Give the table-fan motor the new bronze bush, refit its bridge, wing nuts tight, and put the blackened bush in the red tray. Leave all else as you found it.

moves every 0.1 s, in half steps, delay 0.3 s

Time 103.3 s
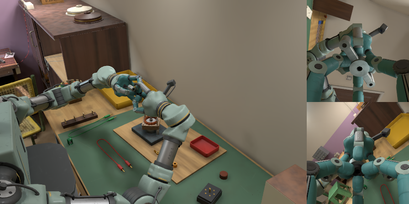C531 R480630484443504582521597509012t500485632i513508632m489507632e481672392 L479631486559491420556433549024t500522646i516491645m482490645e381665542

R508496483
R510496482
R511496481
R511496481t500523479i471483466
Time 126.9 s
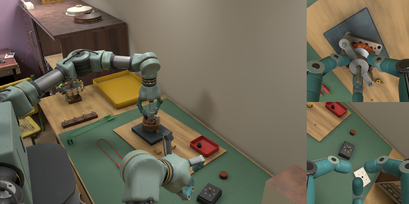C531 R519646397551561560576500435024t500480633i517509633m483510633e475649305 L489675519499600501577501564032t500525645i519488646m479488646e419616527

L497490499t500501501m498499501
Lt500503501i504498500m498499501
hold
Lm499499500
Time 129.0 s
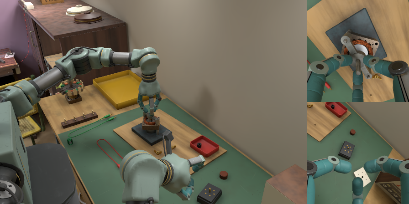C531 R519646397551561560576500435024t500480633i517509633m483510633e475649305 L489671519499600500577500564021t500518647i516491647m484491647e419613527

L497516499
L498520501499500498500
L498524501
L498528501
L498536501m500501500
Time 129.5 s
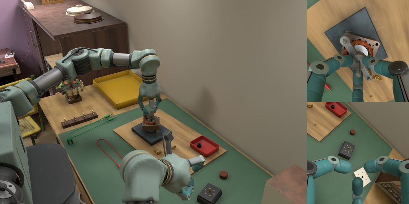C531 R519646397551561560576500435024t500480633i517509633m483510633e475649305 L489672519500600500577500564019t500517647i515491647m485491647e419614527

L498542501
L498544501i498501500
L497544502
L497536502i499500500
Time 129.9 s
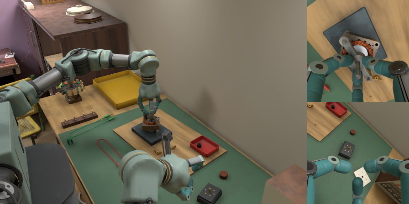C531 R518646397552561560576500435024t500480633i517509633m483510633e475649305 L489673519501600500577499564019t500517646i516491646m486491646e419616528

L497526502t500495498i493504497m507504497
L498514504t500489495i487507493m513508493
L497504502t500485492i480511489m519512488
L497498502t500483491i477513486m522513486
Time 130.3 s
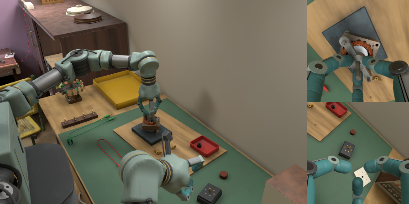C531 R518646397552561560576500435024t500480633i517509633m483510633e476649306 L489674519501600500577499564018t500516646i516491646m486491646e419616528

Lt500482491i476513486m523514485
Li476513485
Lt500483491
Lt500484491i478512486m521513486
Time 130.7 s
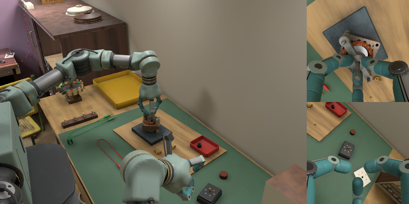C531 R519646397551561560576500435024t500480633i517509633m483510633e476649306 L489674519500600500577500564017t500515645i516491646m486491646e419615527

Lt500486492i480511488m519511488
L497498502t500487493i481510489m518511489
L497492502t500491495i486508492m514508492
L497484502t500498499i494503498m505503498
L497468502t500504501i500500501m498499501
L497452499500498500500i501499501m497499501
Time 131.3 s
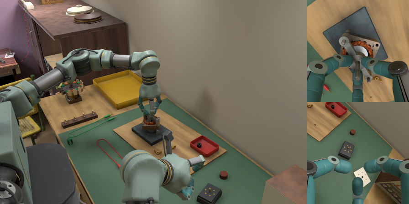C531 R519646397551561560576500435024t500480633i517509633m483510633e475649305 L489674519500600500577500564017t500515646i516491646m486491646e419615528

L501442487500490500500t500505501
L505440468500476500500m498499500
L516456433500446500500t500501500
L524476401500418500500
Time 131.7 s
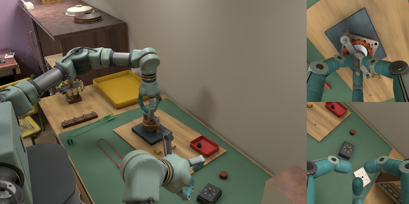C531 R519646397551561560576500435024t500480633i517509633m483510633e475649305 L489669519500600500577500564020t500518646i516491647m484491647e419612527

L530514381500404500500
L531550378500402500500
L527582390500408500500
L523602402500416500500
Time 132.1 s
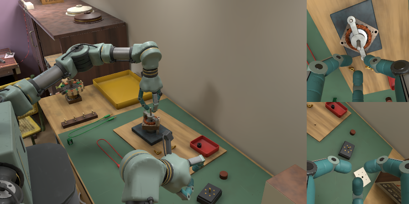C531 R519646397551561560576500435024t500480633i517509633m483510633e475649305 L492662508500600500553500585023t500520646i517490647m483490646e424610521

L520606416500428500500
L517600427499438498500
L511582447499456498500e527570471
L504560469499474498500e517554482
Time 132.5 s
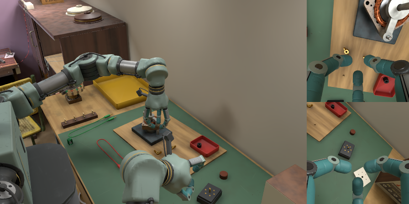C531 R519646397551561560576500435024t500480633i517509633m483510633e475649305 L497673492500600500511500599023t500520646i517490647m483490646e430617516

L500534488e511538491
Re502500506 L498512497e505518492
hold
hold
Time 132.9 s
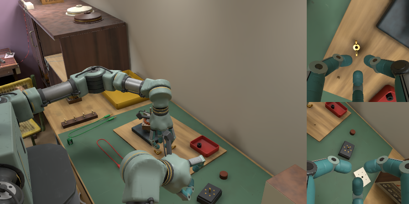C531 R519646397551561560576500435024t500480633i517509633m483510633e476649306 L500688482500600500482500598023t500520646i517490647m483490646e435629511

hold
hold
hold
L497498502
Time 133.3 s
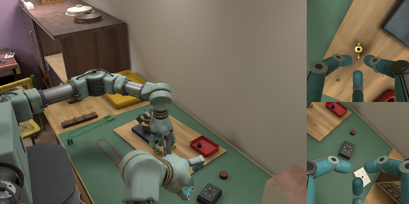C531 R519646397551561560576500435024t500480633i517509633m483510633e476649306 L500690481500600500481500598023t500520646i517490647m483490646e435631511

hold
L498496504
hold
L497496502500498500500
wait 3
L496510500
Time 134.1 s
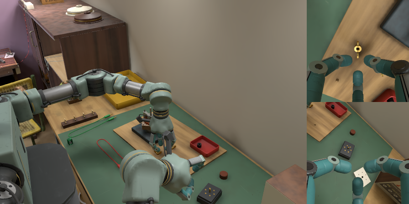C531 R519646397551561560576500435024t500480633i517509633m483510633e476649306 L500690482500600500481500598023t500520646i517490647m483490646e435631511

L496522500500502500500
L496532500
L497534502
L497524502
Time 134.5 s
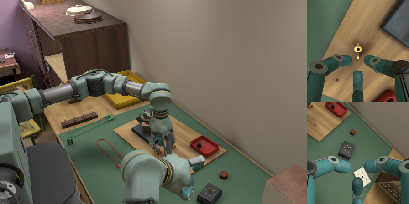C531 R519646397551561560576500435024t500480633i517509633m483510633e476649306 L500691482500600500480500598023t500520646i517490647m483490646e435631511

hold
hold
hold
hold
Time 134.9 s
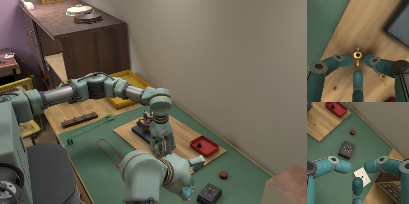C531 R519646397551561560576500435024t500480633i517509633m483510633e476649306 L500696482500600500481500598023t500520646i517490647m483490646e435634511

Lt500495500i495503500m504502500
hold
Lt500495500m504502500
Lt500495500i495503500m504503500
Lt500495500i495503500m504502500
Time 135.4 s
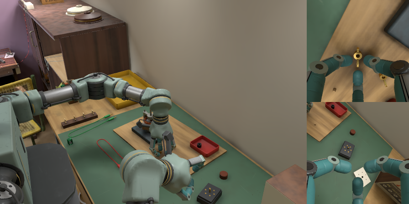C531 R519646397551561560576500435024t500480633i517509633m483510633e476649306 L499696482500600500481500598020t500518647i515491647m484491647e435635511

Lt500495500i495503500m504503500
Lt500495500i495503499m505502500
Lt500497500m505503500
Lt500501500i499501499m505503500
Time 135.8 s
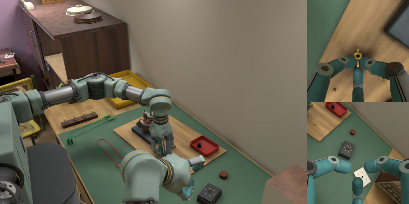C531 R519646397551561560576500435024t500480633i517509633m483510633e476649306 L499696482500600500481500598008t500512647i509495647m489494647e435635511

Lt500499499i498502499
Lt500494497i493505496m505503496
Lt500489495i488507493m509505493
Lm508504494
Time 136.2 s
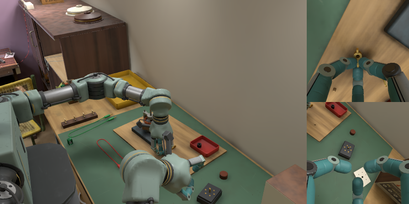C531 R519646397551561560576500435024t500480633i517509633m483510633e476649306 L499696482500600500481500598003t500511647i508495647m493496648e435635511

hold
L497490499t500492496i490508493
L497478499
L497454499500496500500
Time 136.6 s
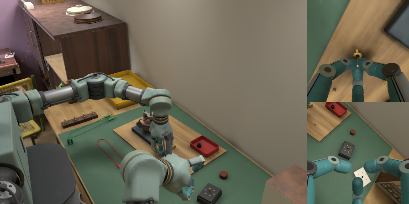C531 R519646397551561560576500435024t500480633i517509633m483510633e476649306 L499696482500600500481500598000t500508646i507495647m494497646e435635511

L496426500500490500500
L498400511500484500500
L499382532500476500500
L500386562500472500500
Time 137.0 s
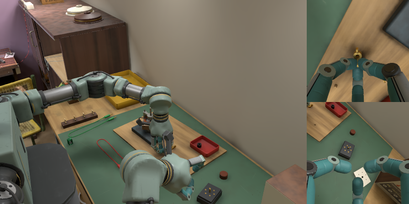C531 R519646397551561560576500435024t500480633i517509633m483510633e476649306 L499692482500600500480500598000t500508646i506495647m494497646e435633511

L500406595500470500500
R497498502 L498430618500472500500
L498448625500476500500
L497468609499480498500
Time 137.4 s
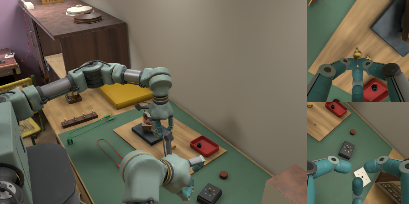C531 R519646397551561560576500435024t500480633i517509633m483510633e476649306 L500675487500600500467500595000t500508646i506495647m494497646e434622512

L498490578500486500500i491509493
L498504544
L497506521
L498504508
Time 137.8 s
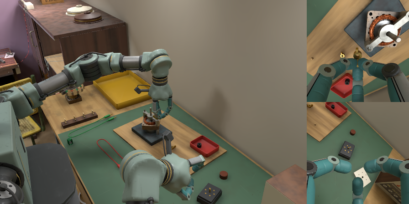C531 R519646397551561560576500435024t500480633i517509633m483510633e476649306 L500667506500600500455500589000t500508646i506495647m494497646e430616516

hold
hold
hold
hold
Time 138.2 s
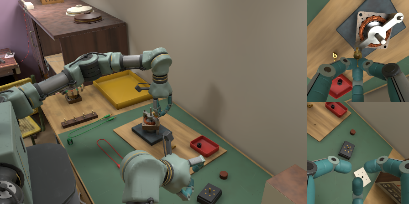C531 R519646397551561560576500435024t500480633i517509633m483510633e475649306 L500668510499600500453500588000t500508646i507495647m494497646e430616516

hold
L496498498i490510493m506504496
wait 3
L494504502498500497500
L495510503495502496500
L495514503t501491495
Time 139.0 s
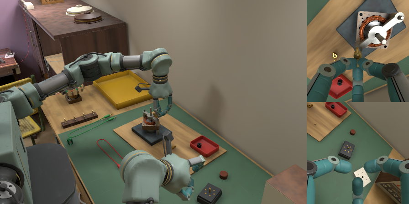C531 R519646397551561560576500435024t500480633i517509633m483510633e475649306 L500668510499600500453500588000t500508646i507496647m494497646e430616516

L497512502t501491495i489510492m507504496
L496512500t501490495i489511492
L496510500t501490495
L496508500t501490495
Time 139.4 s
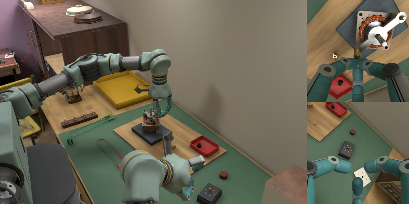C531 R519646397551561560576500435024t500480633i517509633m483510633e476649306 L500670510501600498454502589000t500508646i507496647m494497646e429618518

Lt501490495i488511492m508504496
Lt501490494i488511491m508504495
Lt501489494i487512491m509505495
Lt501488494i487512490m510505494
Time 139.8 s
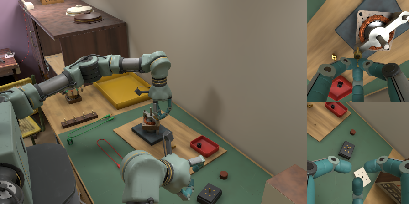C531 R519646397551561560576500435024t500480633i517509633m483510633e476649306 L500672510501600498454502589000t500508646i507496647m494497646e429619518

Lt501489494
L496500498500514500500t501489494
L495500496500536500500
L495498492500560500500
L492498488500578500500
L491500487500590500500
L490500488500596500500
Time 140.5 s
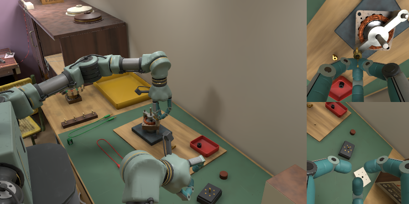C531 R519646397551561560576500435024t500480633i517509633m483510633e476649306 L500672510501600498463502593000t500508646i506496646m494497646e429619518

L488500489500598500500
L486498490500598500500
L486498493500598500500
L484500494500598500500t501489494i487513490m509505495
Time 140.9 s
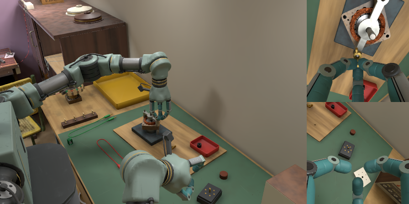C531 R519646397551561560576500435024t500480633i517509633m483510633e476649306 L499672508500600498504502600000t500508646i506496646m494497646e429617518

L485500495500598500500
L483500496500596500500
L484498498500592500500
L486498500500586500500
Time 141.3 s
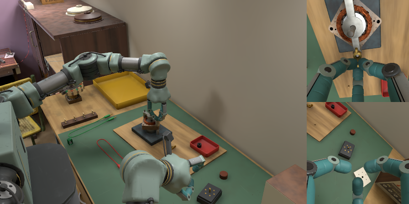C531 R519646397551561560576500435024t500480633i517509633m483510633e475649306 L498672507499600498556502583000t500508646i506496646m494497646e428616518

L487500501500568500500
Lt501488494i488513491m509503495
L493500500500518500500
L496498500
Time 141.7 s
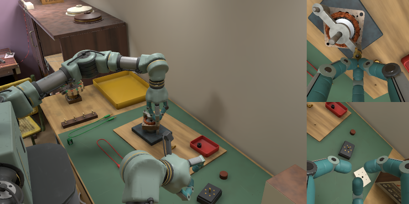C531 R519646397551561560576500435024t500480633i517509633m483510633e476649306 L496672506498600499590502544000t500509646i506496646m494498646e427614519

hold
hold
Lt501491496i490509493m506502497
Lt500497499i497504498m502501499
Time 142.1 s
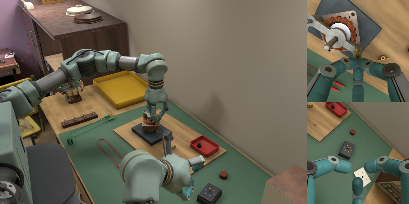C531 R519646397551561560576500435024t500480633i517509633m483510633e476649306 L495672506498600500596502527000t500509647i506496647m494497646e426613519

Lt500501500i501500500m499500500
Lt500502500i502499500m498499500
Lt500503500i503499500m497498500
Lt500504500i504498500m496497500
Lt500507499i507496499m494496500
Lt500504499
Li504498500m496497501
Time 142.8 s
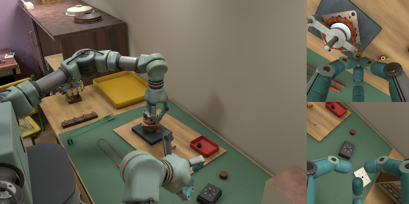C531 R519646397551561560576500435024t500480633i517509633m483510633e476649306 L495672506498600500596502527005t500512647i509495647m492496646e426613519

Li501499500
hold
L497486502
L497474502500494500500
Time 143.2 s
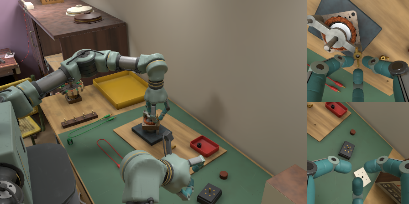C531 R519646397551561560576500435024t500480633i517509633m483510633e476649306 L495672506498600500596502527017t500517646i515491646m486492646e426613519

L498468501503462501500
L498472501506422501500
L499484503511386502500
L500492504513366501500e517510482
L500496504514356500500e521518481
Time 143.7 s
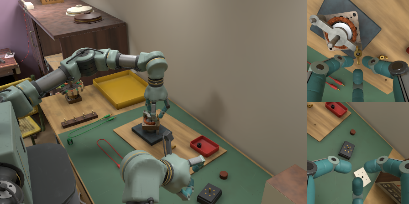C531 R519646397551561560576500435024t500480633i517509633m483510633e475649306 L495669507498600500593502537017t500517646i514491646m486492647e427611518

L500498504516354499500
L500498504517352496500
L500496504518352495500
L500498504519352493500
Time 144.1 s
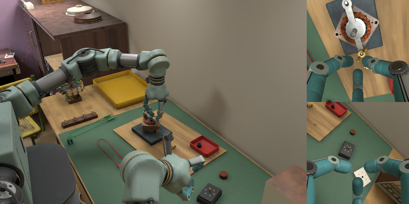C531 R519646397551561560576500435024t500480633i517509633m483510633e476649306 L496667507496600504553499585017t500517646i514491646m486492647e428612517

L500498504521352491500
L500498504523352488500
L499498506525354487500
L499502506524358485500
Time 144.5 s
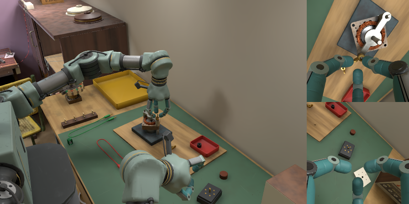C531 R519646397551561560576500435024t500480633i517509633m483510633e476649306 L496667508492599509473489596017t500517646i514491646m486492647e431613514

L499506506522372486500
L497518507
L493528507506474498500
L492524505495542508500
